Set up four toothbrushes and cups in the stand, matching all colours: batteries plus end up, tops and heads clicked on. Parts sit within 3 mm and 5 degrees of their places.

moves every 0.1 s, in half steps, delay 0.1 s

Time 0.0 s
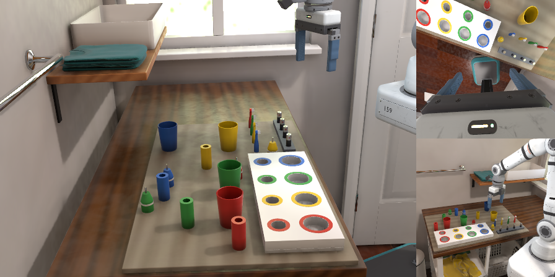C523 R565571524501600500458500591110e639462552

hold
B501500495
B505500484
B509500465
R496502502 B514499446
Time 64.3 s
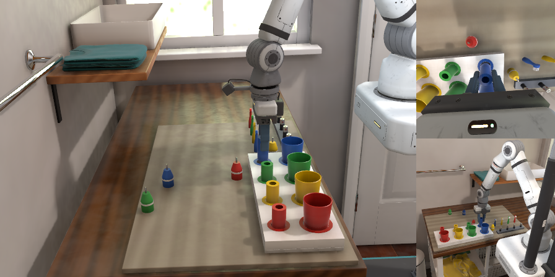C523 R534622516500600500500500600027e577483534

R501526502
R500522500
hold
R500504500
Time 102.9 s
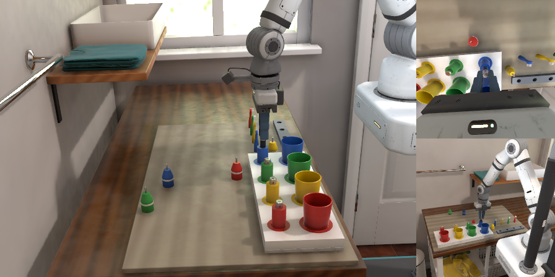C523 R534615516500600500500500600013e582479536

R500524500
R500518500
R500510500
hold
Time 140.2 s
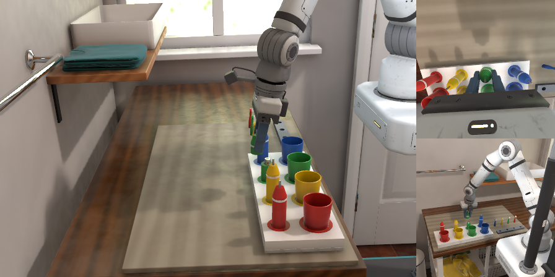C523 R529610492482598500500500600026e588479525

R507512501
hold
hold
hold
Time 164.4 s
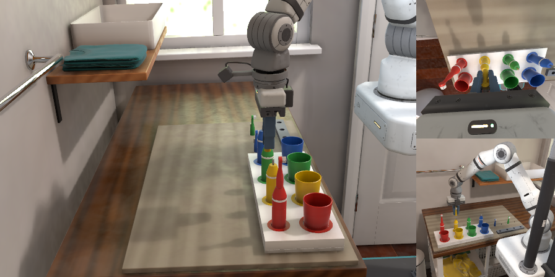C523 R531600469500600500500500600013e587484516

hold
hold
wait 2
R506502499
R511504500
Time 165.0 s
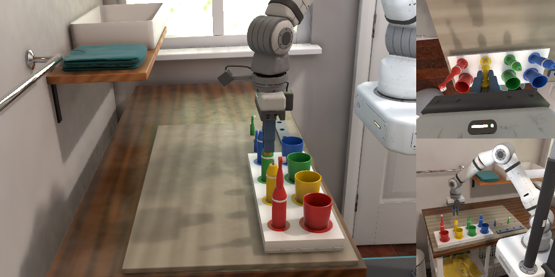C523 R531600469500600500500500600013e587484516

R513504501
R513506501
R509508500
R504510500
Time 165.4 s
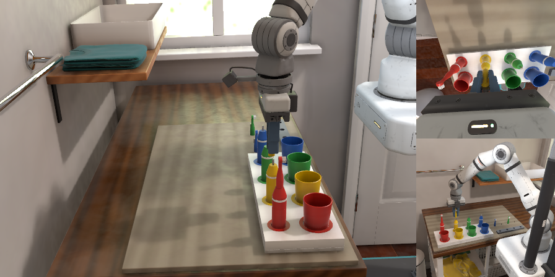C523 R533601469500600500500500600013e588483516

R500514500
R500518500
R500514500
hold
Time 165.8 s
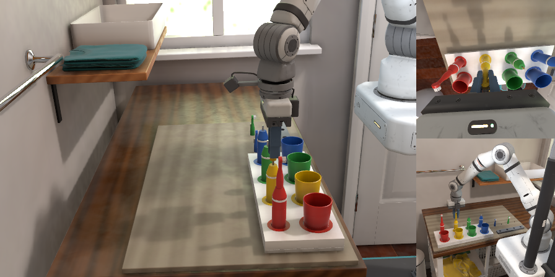C523 R533604468500600500500500600013e587484515

hold
R500512500
R500518500
R500522500
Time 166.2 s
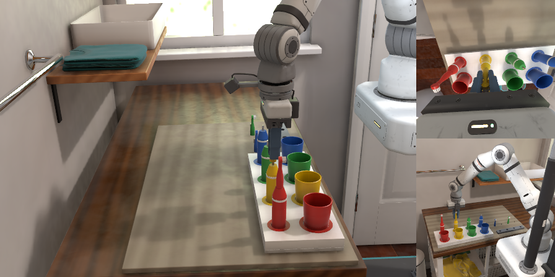C523 R533605468500600500500500600013e586485515

R501522502
R501528502
R500532500
R500526500
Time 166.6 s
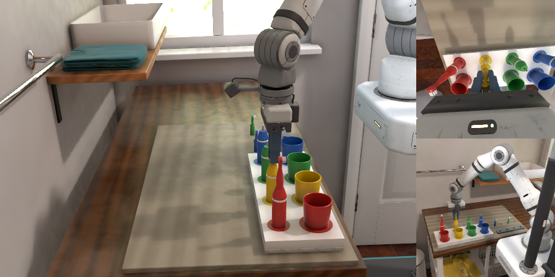C523 R533607468500600500500500600013e586486514

R500524500
R500510500
R501496502
R500492500
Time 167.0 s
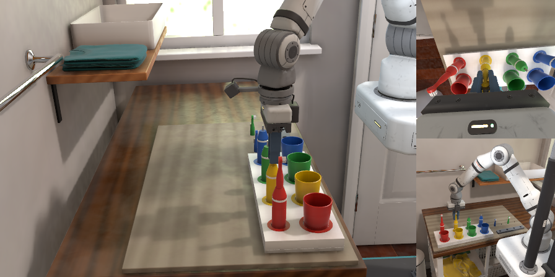C523 R533607468500600500500500600013e586486514

hold
hold
hold
hold
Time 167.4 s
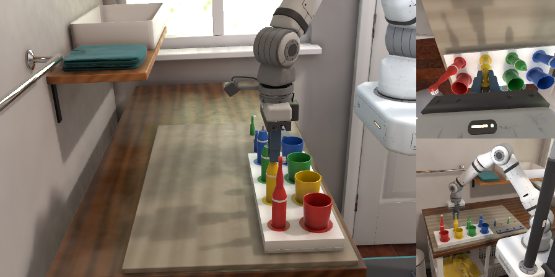C523 R533606468500600500500500600013e586485515

R501504502
R501508502500500500515
hold
R500502500
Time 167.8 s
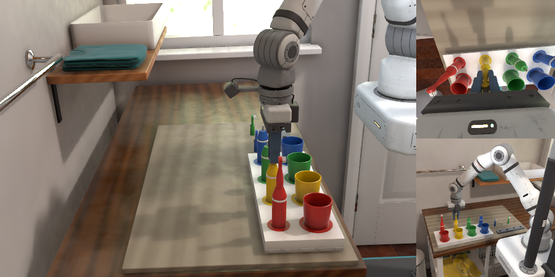C523 R534607469500600500500500600014e586485514

hold
hold
hold
R500482500
R500462500
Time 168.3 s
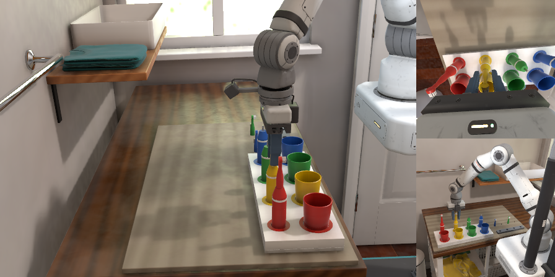C523 R534607469500600500500500600028e586485515

R501430502
R502406504
R501392506
R500394511
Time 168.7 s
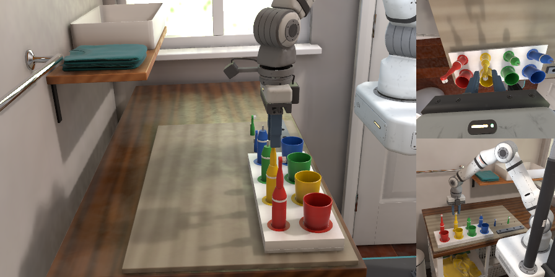C523 R534591469500600500500500600028e593478520

R500412515
R502436523500500500503
R501474541
R499508562
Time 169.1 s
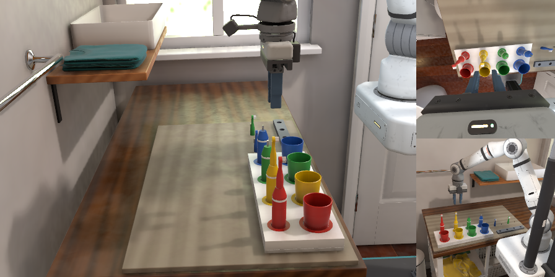C523 R534574473499600499500501600031e598473527

R500530583
R500538598
R501540607
R499542607502500499500
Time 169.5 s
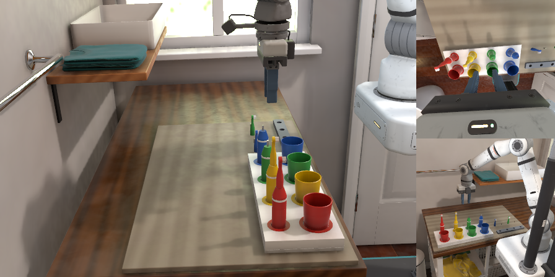C523 R533580491500600499500501600031e599471535

R499542606
R499542607
R501542607
R501542607
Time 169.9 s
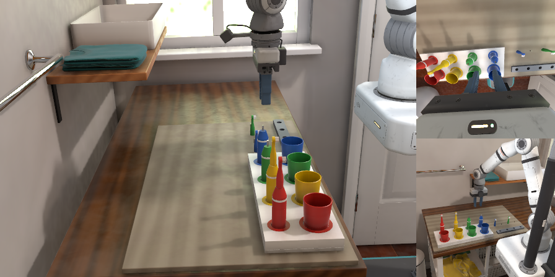C523 R533589513500600500500500600031e598470542

R499542606
R499542607
R499540607
R501540607
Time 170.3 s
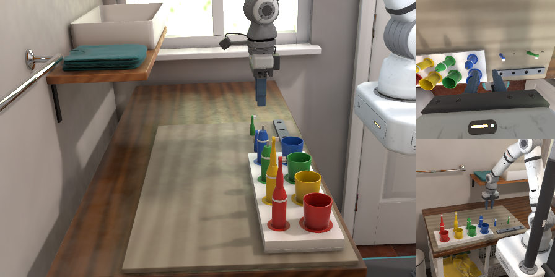C523 R533598535500600499500501600031e594471550

R499540606
R499542607
R499542607
R500542605
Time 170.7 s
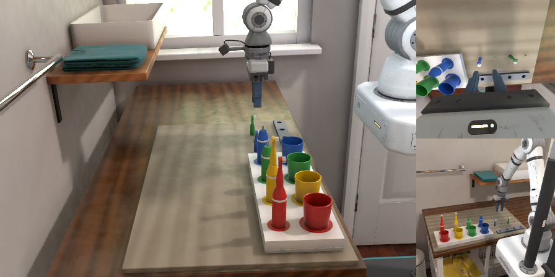C523 R533607558500600499500501600031e587473559

R500542590
R499542572
R498536545
R500528520
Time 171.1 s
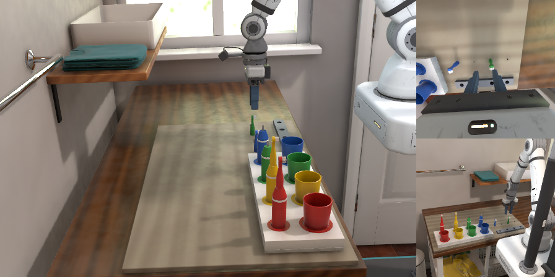C523 R533616575500600499500501600031e581478567

R500514504
R500504500
hold
hold
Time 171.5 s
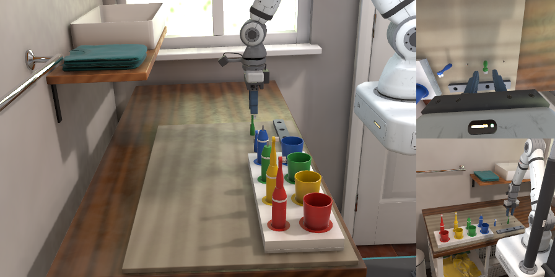C523 R533618576500600500500500600031e579479568

hold
R500516500
R500538500
R500560500
R500570500
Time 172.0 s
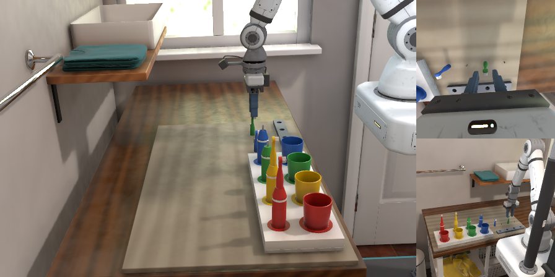C523 R533624576500600500500500600031e574483569

R500560500
R500540500500500500469
R500518500
R500506500
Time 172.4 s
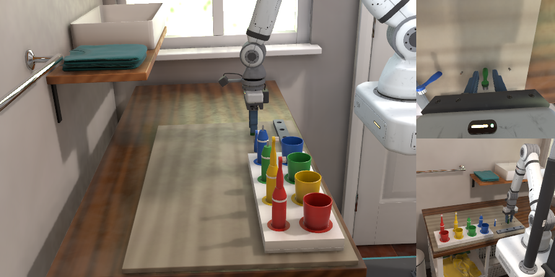C523 R533635576500600500500500600031e567489570

hold
hold
hold
hold
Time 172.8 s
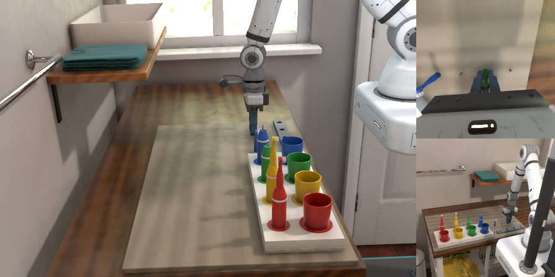C523 R533635576500600500500500600013e567489570

hold
R500486500
R500468496
R500448480
R499436459
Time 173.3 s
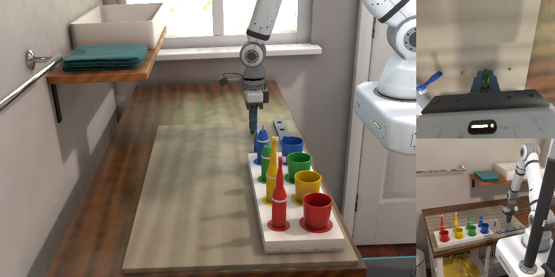C523 R533631576500600500500500600013e571485568

R499436433
R499442413500500500500
R497450405
R496454401
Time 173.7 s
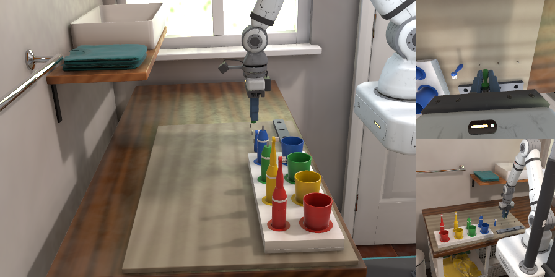C523 R533618561500600500500500600013e580478558

R497456400
R497458399
R497458399
R497458399
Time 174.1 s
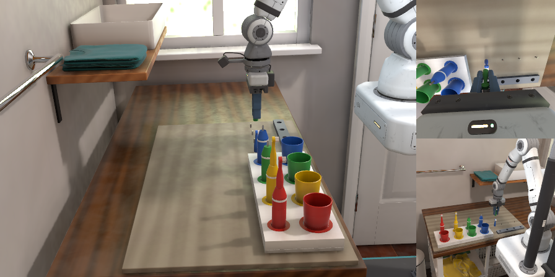C523 R532609540500600501500499600013e587474548

R497458400
R497460400
R497460400
R497462399
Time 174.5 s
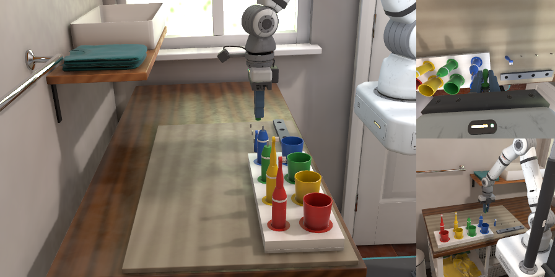C523 R531600519500600501500499600013e591473540

R497468399
R497480400
R498502416
R498520437
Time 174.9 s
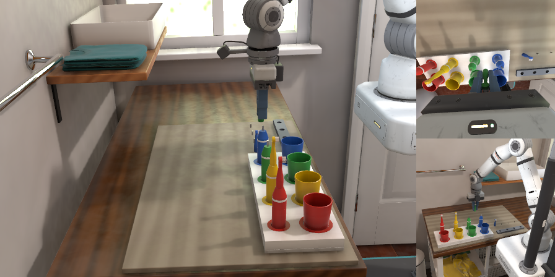C523 R531595498500600501500499600013e591475532

R498528466
R499524487
R500514500
hold
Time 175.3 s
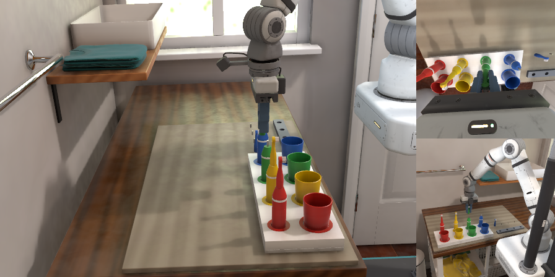C523 R531600492500600500500500600013e589478528

hold
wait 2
R506502499
R513504499
R515504500
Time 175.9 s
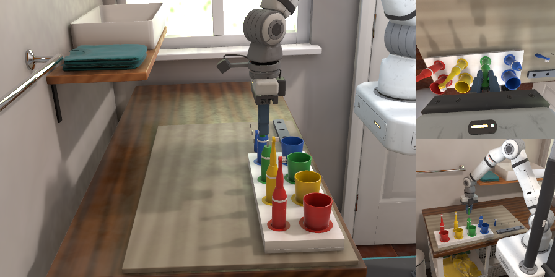C523 R531600492500600500500500600013e589478528

R513506501
R509508500
R504510498
R500514500
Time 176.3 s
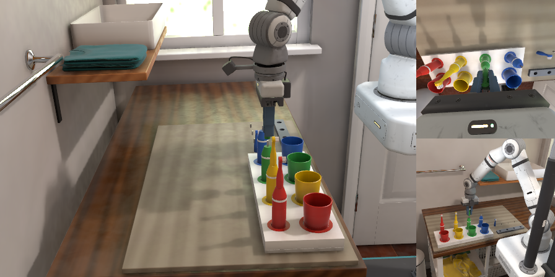C523 R534602492500600500500500600013e589477528

R500518500
R500514500
hold
hold
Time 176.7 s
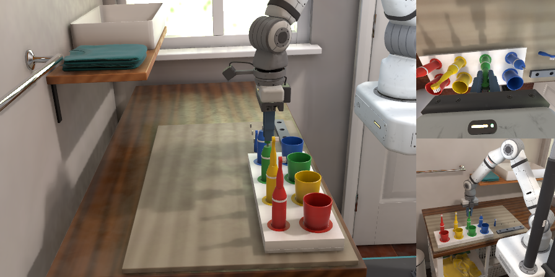C523 R534604492500600500500500600013e588478527

R500512500
R500518500
R500522500
R500524500
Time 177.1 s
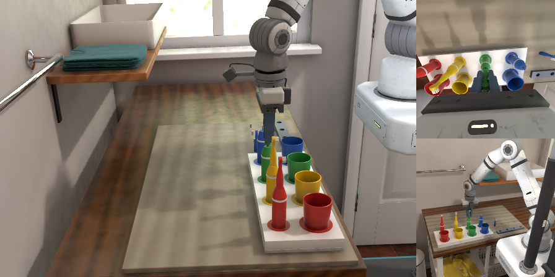C523 R534605492500600500500500600013e588479527

R501530502
R501532502
R500526500
R500524500
